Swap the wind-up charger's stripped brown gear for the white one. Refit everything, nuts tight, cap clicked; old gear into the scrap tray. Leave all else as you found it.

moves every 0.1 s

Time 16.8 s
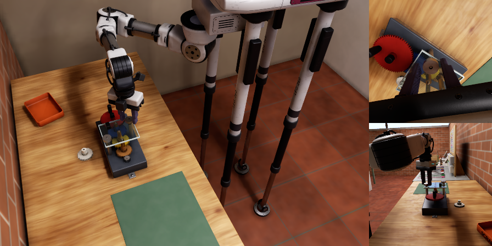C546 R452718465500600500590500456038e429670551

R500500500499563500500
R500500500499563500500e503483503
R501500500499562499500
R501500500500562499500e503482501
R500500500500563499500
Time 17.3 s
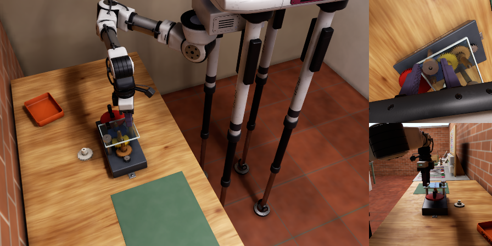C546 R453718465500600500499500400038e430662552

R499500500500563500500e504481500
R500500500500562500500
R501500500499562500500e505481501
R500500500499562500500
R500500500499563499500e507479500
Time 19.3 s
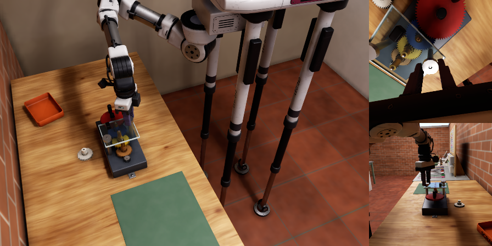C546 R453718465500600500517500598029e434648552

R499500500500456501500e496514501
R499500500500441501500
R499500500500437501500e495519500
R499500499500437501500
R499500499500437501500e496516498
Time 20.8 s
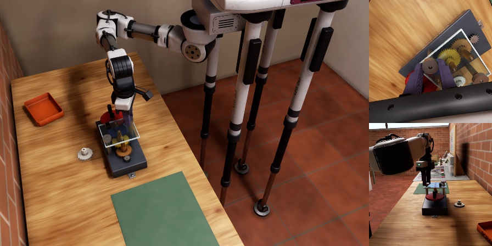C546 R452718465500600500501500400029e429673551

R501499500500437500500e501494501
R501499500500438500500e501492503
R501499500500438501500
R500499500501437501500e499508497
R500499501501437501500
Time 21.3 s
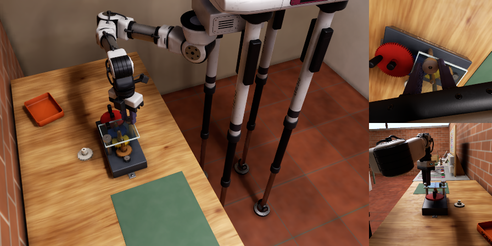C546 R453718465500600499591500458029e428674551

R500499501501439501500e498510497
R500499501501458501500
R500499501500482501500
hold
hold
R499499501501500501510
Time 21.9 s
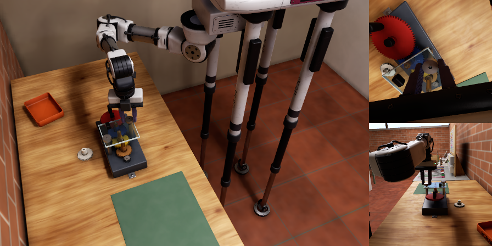C546 R453718465500600499600500506029e428677550

R499499501501500501509
hold
hold
hold
R500500500
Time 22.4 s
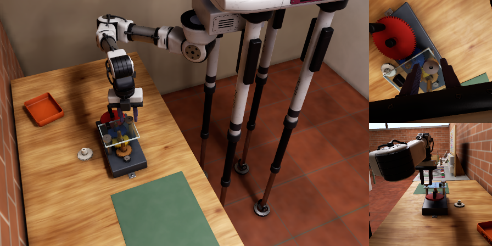C546 R452718465500600500600500506038e428677550

R500500500500502500500
R500500500499520500500
R500500500499544499500e501492504
R500500500500559499500
R500500500500562500500e501485501
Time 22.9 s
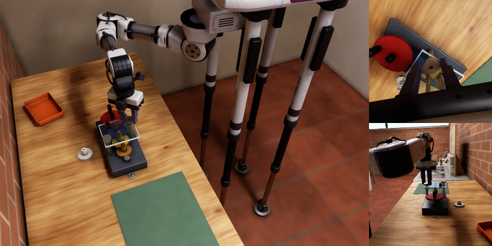C546 R452718465500600500589500455038e428674551

R501501500500562500500
R500500500499562499500e502487504
R500499500499563499500
R500500500500563500500e502483502
R500501500500562500500
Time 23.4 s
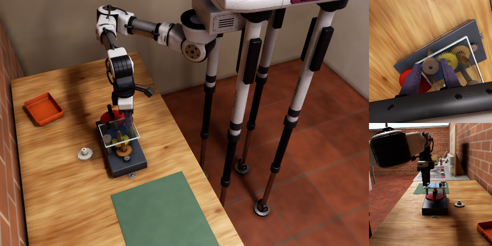C546 R453718465500600500498500400038e429667552

R500500500499562499500e504483502
R500500500499563499500
R500500500500563500500
R500500500500562500500e503483500
R501500500499562499500
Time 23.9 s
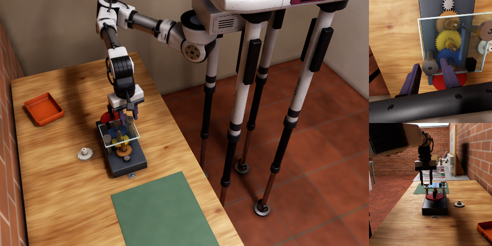C546 R452718465499600500409499458038e431659552

R501500500499562499500e505481502
R500500500500562499500
R499499500500563500500e506479500
R500500500499563500500
R500500500499562500500e503492500
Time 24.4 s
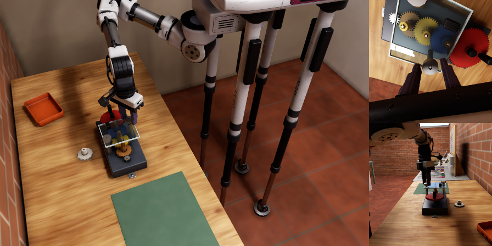C546 R452718465499600500423500564038e434649553

R500500500499562499500e501498500
R500500500499562499500
R500500500500563499500e499502500
R501500500500563499500
R500500500499561500500e500502500
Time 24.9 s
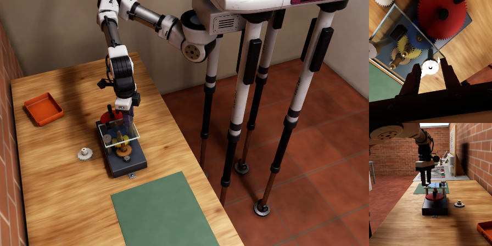C546 R453718465500600500525500597038e434648552

R500500500500542500500e498506501
R500500500500518500500
R500500500500504500500
hold
hold
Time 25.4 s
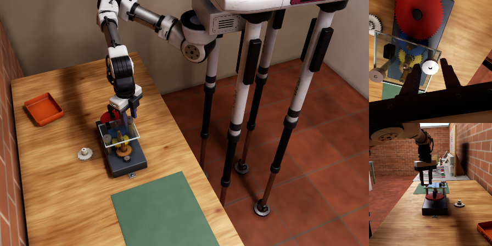C546 R453718465500600500559500581038e433650553

R499500500500499500462
hold
R500500500500500500500
hold
R500500500500499500500
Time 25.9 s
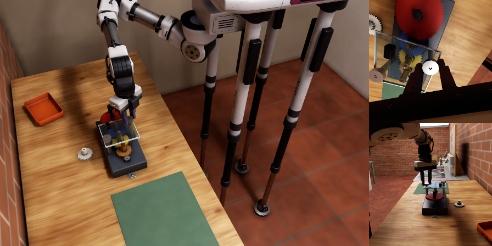C546 R452718465500600500559500581029e433650553

R500500500500480500500
R500499500500456500500
R500499500500441500500
R500499500500438501500e495519500
R500499500500438501500
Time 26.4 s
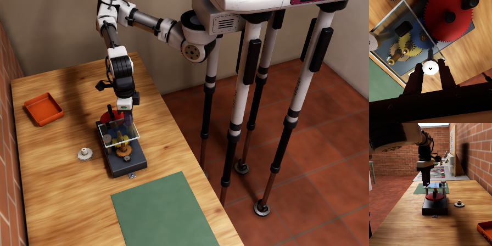C546 R453718465500600500489500599029e431658553

R500499500500438501500e497514498
R500499500501437501500
R500499500501437501500
R500499500501438501500e497514498
R500499500501438501500
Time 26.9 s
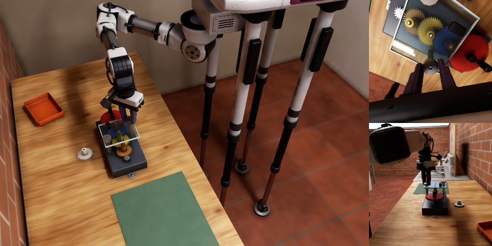C546 R453718465500600499405500533029e429666552

R500499500501437501500e497513498
R500499500500437501500
R499499500500438501500e499510497
R499499500500438501500
R499499500500437502500e500500501
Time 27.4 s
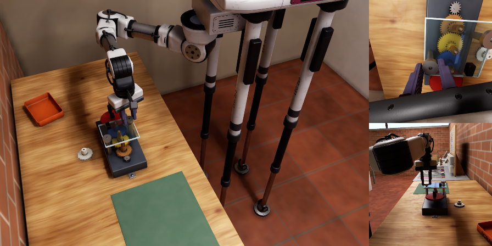C546 R453718465501600500430501429029e429674551

R499499500500437502500e501490501
R499499500500438502500
R499499500500438501500e500505498
R499499500500437501500e500498501
R499499500500437501500e501491503
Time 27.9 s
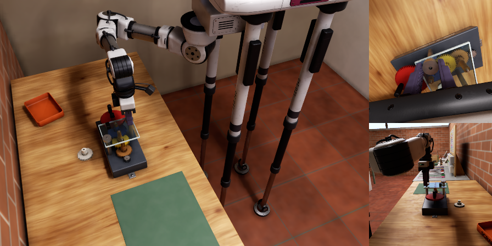C546 R453718465500600500534500406029e429673551

R499499500500438501500e501495501
R499499500500438501500
R499499500500437501500e499512496
R499499500500439501500
R499499500500458501500
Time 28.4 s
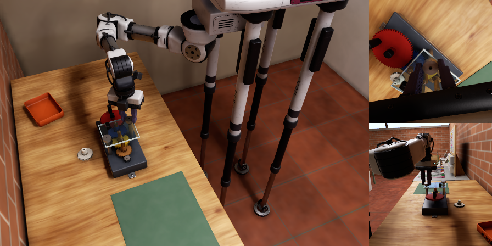C546 R453718465501600500599499489029e428676550

R499499500500482501500
R499499500500496501500
hold
R499499500500500501510
R499499500500501501509
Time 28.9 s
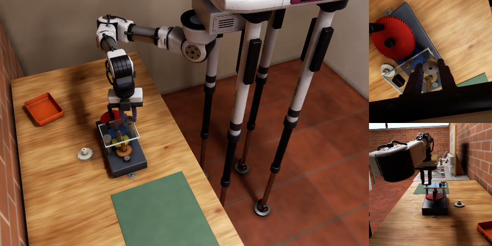C546 R453718465501600500600499506029e428678550

hold
hold
R501500500500501500500
R501501500500520500500e500493501
R500501500500544500500
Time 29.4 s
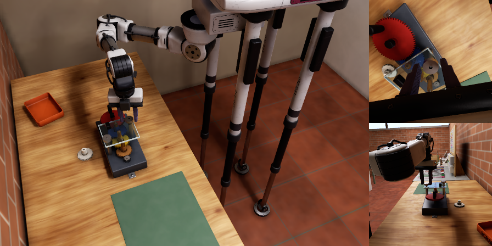C546 R453718465500600500600500495038e428676550

R500500500500559500500e501486502
R500500500499562500500
R500500500499562500500e502486503
R501500500499562499500
R501500500500563499500e502483501
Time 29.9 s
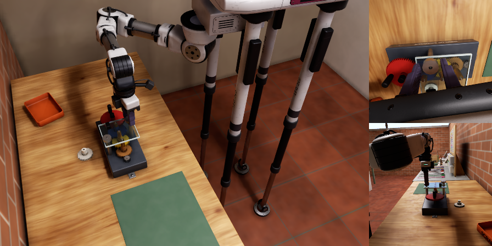C546 R453718465500600500542500409038e429670551

R500500500500563499500
R500500500500562500500e502484502
R500500500499562500500
R500500500499563500500e504482501
R500500500499563499500
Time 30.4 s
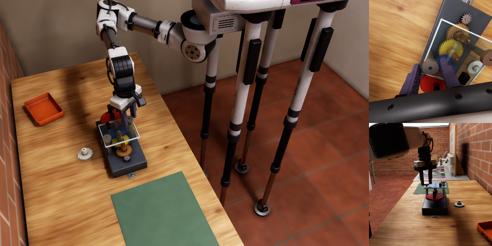C546 R453718465499600500436499423038e430661552

R500500500499562499500e505481501
R500500500500562499500
R500500500500562499500e505480500
R501500499499562499500
R500500500499563500500e507479499
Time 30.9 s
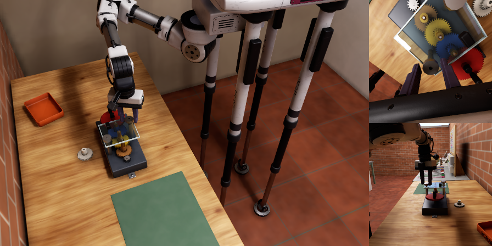C546 R453718465500600500403500524038e433652553

R500500500500563500500e504486499
R500499500500562499500e501497500
R500500500499562499500
R500500500499563500500e499504501
R500500500500563500500
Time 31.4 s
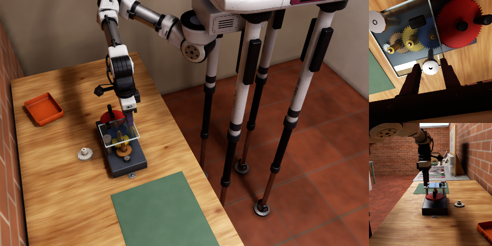C546 R453718465500600500480500598038e434648552

R500500500499562499500e500502500
R500500500499561500500e500501501
R501500500499542500500
R500500500500518500500
hold
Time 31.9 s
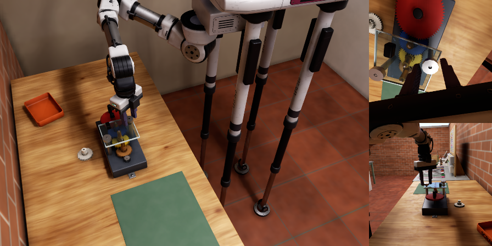C546 R453718465500600500559501581038e434648553

hold
R500500500500500500462
hold
hold
hold
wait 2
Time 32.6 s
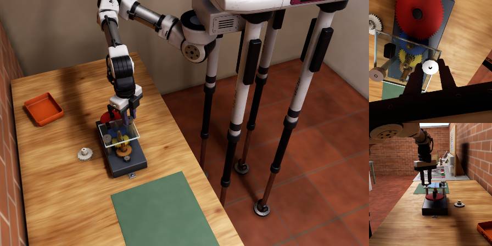C546 R453718465500600500559500581029e434648552

R500500500500498500500
R500500500500480500500
R500500500500456500500
R500499500501442500500e494518499
R500499500501438500500
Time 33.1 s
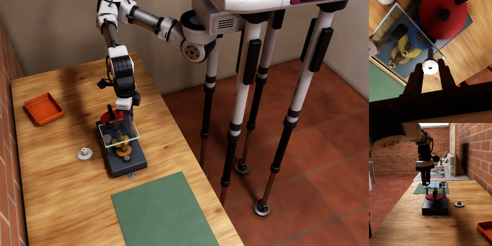C546 R453718465500600500500500600029e432654553

R500499500500437500500
R500499500500437501500e496518499
R500499499500438501500
R500499499501438501500e496514498
R500499499501437501500
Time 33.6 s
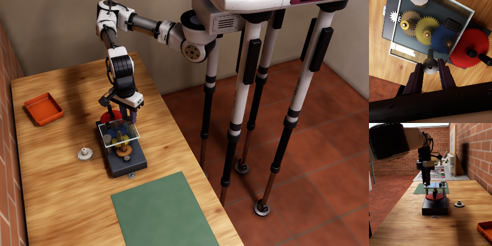C546 R453718465500600500410500543029e430663552

R500499499501437501500e497513496
R500499499500438500500
R500499499500438500500e498514498
R500499499500437501500
R500499499500437501500e499510497
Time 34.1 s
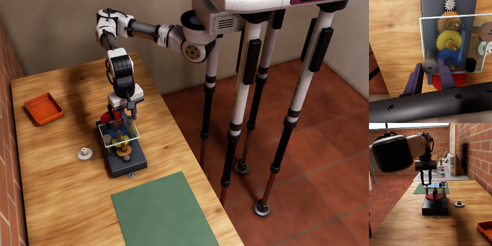C546 R453718465500600500422500437028e429671551

R500499499500437501500e499507499
R501499499500438501500e501492500
R501499499500438501500e500494502
R501499500500437501500
R501498500500437500500e499508500
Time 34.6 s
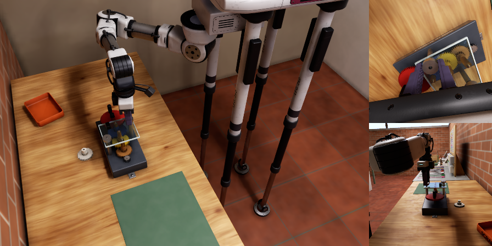C546 R453718465500600500523500403028e429673551

R501498500501437500500e501491500
R501498500501438500500e500493501
R501498500501438500500
R500499500500437500500e499512499
R500501500500439501500
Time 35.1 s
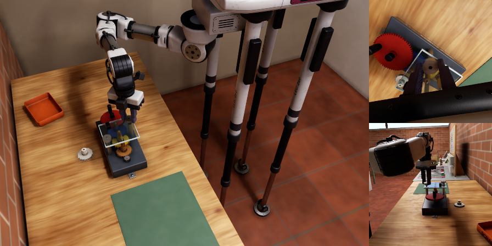C546 R453717465500600500598500479028e428674550

R500500500500458500500
R500500500500482500500
R500500501500496500500
hold
R500499500
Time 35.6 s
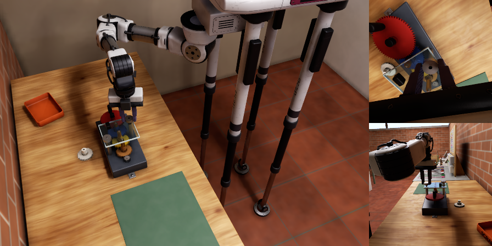C546 R453717465500600499600500506028e428677550

R500495500
R501490500501501500500
R507486493500515500500e498482490
R516485484500532500500e495475480
R528493473500544499500e493475464
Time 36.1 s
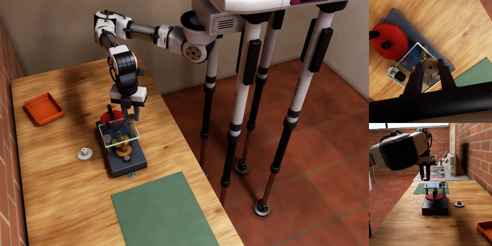C546 R457712461500600500597500476028e427670546

R537503464500548499500e492478452
R540513461499550500500e495483444
R540517461499551500500e498485444
R539522462499551499500e502490443
R537527464499551499500e505496444
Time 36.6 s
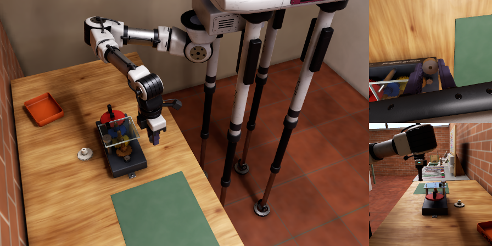C546 R477720441500600500541500409028e426661517

R536532465499551499500e507501446
R535534467499551499500e510506447
R532535468499551499500e512510450
R529537471499550499500e513515455
R521535480500539500500e509516468
